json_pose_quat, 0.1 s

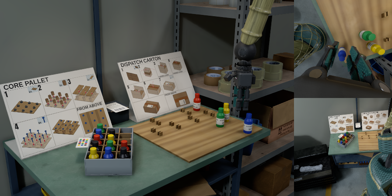R 492 -427 143, 0 0 -100, 36 -93 0, 36. Base. Camera 368 1042 670, 33 -88 -33, -94 -35 0
{"arm": {"position": [0.492, -0.427, 0.143], "rotation": [0.002, -0.983, -0.184, 0.000], "gripper": 0.036}, "base": [0.000, 0.000, 0.000]}

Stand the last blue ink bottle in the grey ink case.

{"arm": {"position": [0.462, -0.448, 0.137], "rotation": [-0.001, -0.983, -0.184, 0.003]}}
